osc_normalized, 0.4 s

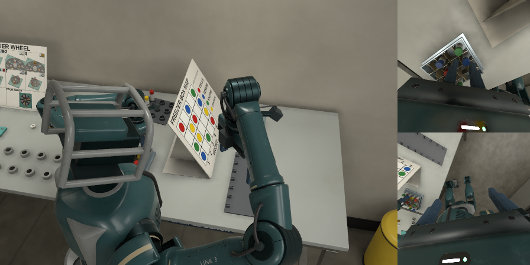R 328 -129 447, 0 0 -100, 0 -100 0, 110. L 245 393 107, -1 0 -100, 3 -100 0, 27. Base. Camera -34 -644 1122, 33 66 -68, 88 -47 -2

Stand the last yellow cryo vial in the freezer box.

[0.000, 0.000, 0.000, 0.000, 0.000, 0.000, -1.00, 0.213, 0.473, 0.016, -0.003, 0.000, -0.324, 0.42, 0.000, 0.000, 0.000]
